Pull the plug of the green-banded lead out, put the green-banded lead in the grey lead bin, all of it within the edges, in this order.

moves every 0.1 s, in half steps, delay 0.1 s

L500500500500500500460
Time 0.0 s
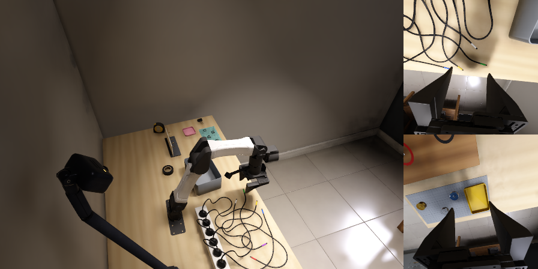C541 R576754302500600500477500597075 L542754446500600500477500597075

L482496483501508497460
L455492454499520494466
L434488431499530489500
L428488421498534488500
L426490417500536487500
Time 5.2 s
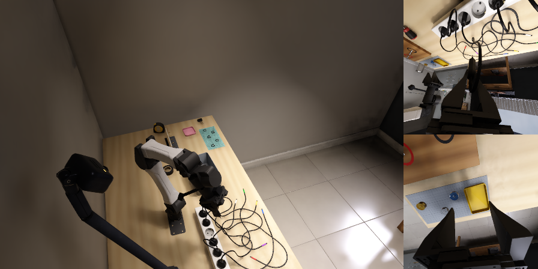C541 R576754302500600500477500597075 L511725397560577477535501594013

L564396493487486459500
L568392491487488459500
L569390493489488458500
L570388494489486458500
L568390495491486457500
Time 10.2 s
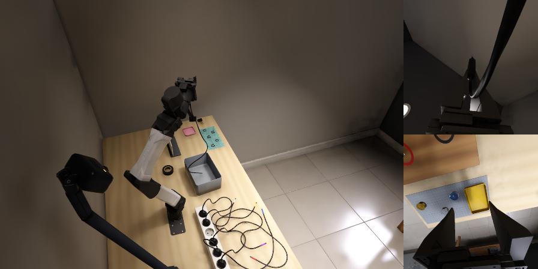C541 R576754302500600500477500597075 L488640492524474593403500525013

hold
hold
hold
hold
hold
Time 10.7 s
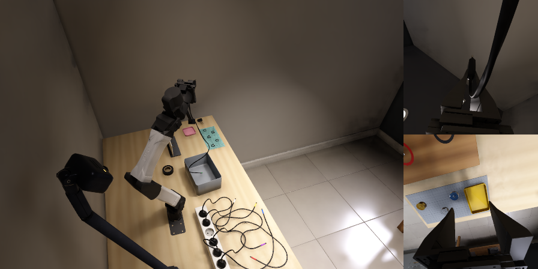C541 R576754302500600500477500597075 L488642493524476594403500525013

hold
hold
hold
hold
L484538513486498503500
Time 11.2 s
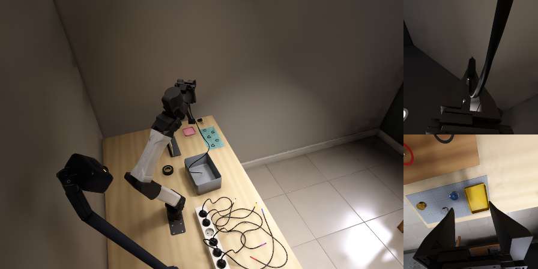C541 R576754302500600500477500597075 L488642493524476594403500525013

L469580528470494507500
L463610536460492510500
L464612540459492508500
L476614540456492508500
L491616543456492508500
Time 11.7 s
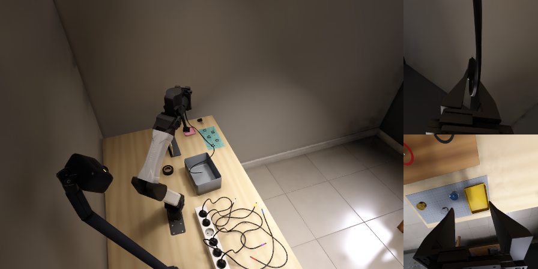C541 R576754302500600500477500597075 L481665501519507598402500519013

L512616543456494508500
L528614544456494508500
L536616542456494508500
L537620539456494508500
L528622531455494506500
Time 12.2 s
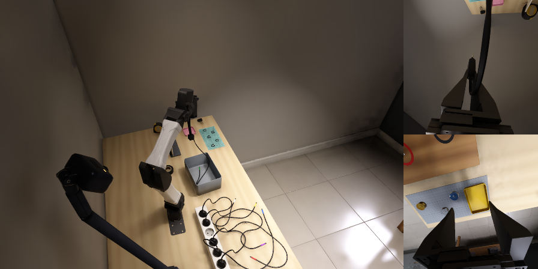C541 R576754302500600500477500597075 L486692510513542590401500514013

L511620521457494505500
L483618507455494506500
L455614492455494506500
L435608480456494503500
L428604471456494503500
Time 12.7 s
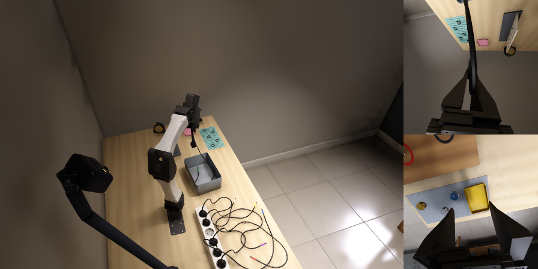C541 R576754302500600500477500597075 L481719511507571570400500509013

L432604466456492503500
L451602463458490502500
L491594462460486501500
L528580463466480500500
L558560469474474494500
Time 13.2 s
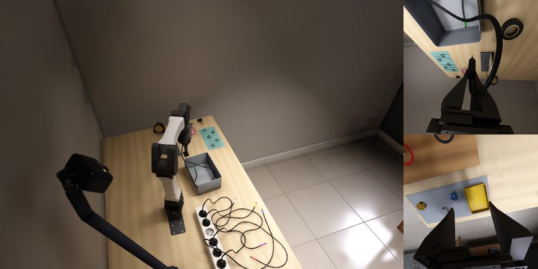C541 R576754302500600500477500597075 L474742503500590543400500499013

L568544475482472487500
L566546483486478478500
L554554487488484473500
L552566488493488465500
L554570487502486462500
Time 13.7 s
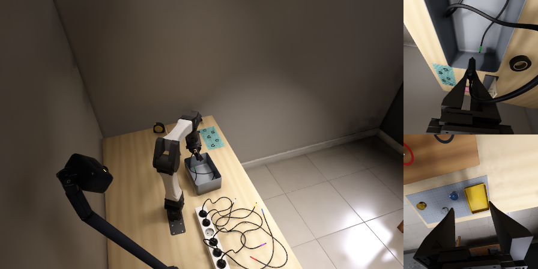C541 R576754302500600500477500597075 L487753499508594533402514483013

L545572487507488462500
L534572487508488464500
L525564487508492473500
L518554491507494483500
L509534495504496491500
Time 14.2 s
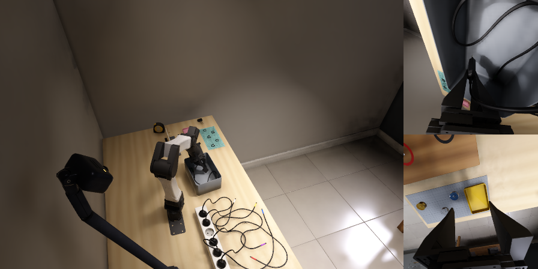C541 R576754302500600500477500597075 L496770495530587539412540476013

L504514498
hold
hold
L503500501499500498532
hold
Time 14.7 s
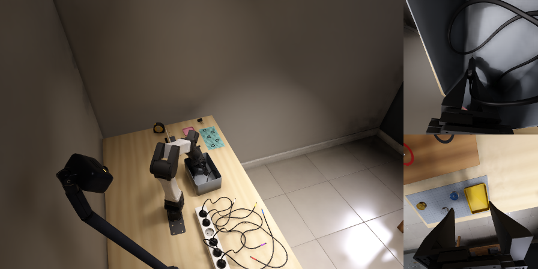C541 R576754302500600500477500597075 L496772495531587540412542476014

hold
hold
L498478496498500508500
L492438486493498522500
L483404477489498535500
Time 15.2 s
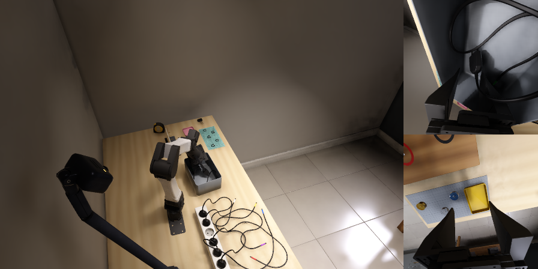C541 R576754302500600500477500597075 L496767495526589538410537475045

L478388471486498542500
L476384468487498543500
L479384468487498543500
L481406474489498535500
L488444486
